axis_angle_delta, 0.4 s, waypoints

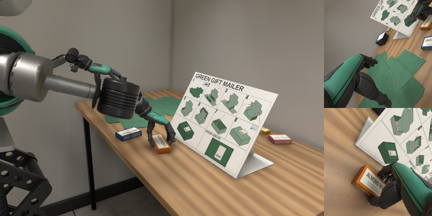R 569 -162 796, -9 -25 -97, 94 -35 0, 47, tips 15 13 124, 21 75 125, 4 75 125, -12 76 121, -28 90 109. L 533 211 951, 37 5 -93, -79 55 -28, 96, tips 15 12 123, 21 -106 124, 4 -106 125, -13 -107 122, -28 -104 102. Base. Camera 10 -922 1265, 56 76 -32, 81 -59 1

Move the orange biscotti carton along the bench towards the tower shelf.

right position: -0.1 -0.2 2.6; rotation: 0.52 -0.85 0.12 0.1; gripper: 3.3; thumb: 0.0 1.3 -0.1; index: 0.0 -0.9 -0.2; middle: 0.0 -0.4 -0.1; ring: 0.0 -0.1 0.1; little: 0.0 0.0 0.0
left position: 0.0 0.0 0.0; rotation: -0.50 0.71 0.49 0.6
base: 0.0 0.0 0.0
